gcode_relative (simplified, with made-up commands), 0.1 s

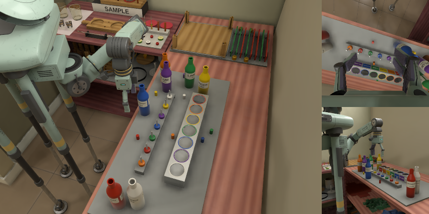R 470 -172 252, 0 -1 -100, 13 99 -1, 94. Base. Camera 553 -883 981, 4 67 -74, 99 -10 -4

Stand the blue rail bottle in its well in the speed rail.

G91 G1 X8.5 Y22.6 Z-2.6 A0.1 B-0.1 C-2.6 S58.2
